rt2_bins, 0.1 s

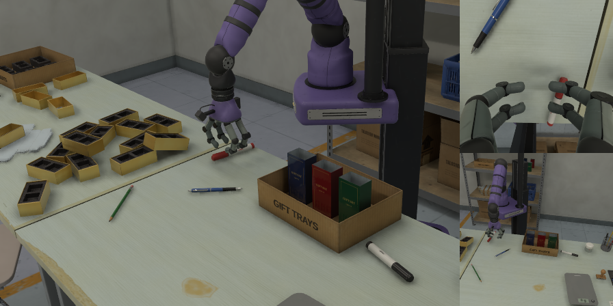R 349 404 55, 0 0 -100, 74 -67 0, 33, tips 18 -24 131, 18 25 130, -18 25 130, -18 -26 130. Camera 113 1872 763, 14 -89 -44, -99 -12 -8

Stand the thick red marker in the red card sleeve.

0 140 120 126 128 128 117 200 128 128 128 128 127 128 128 127 128 128 129 128
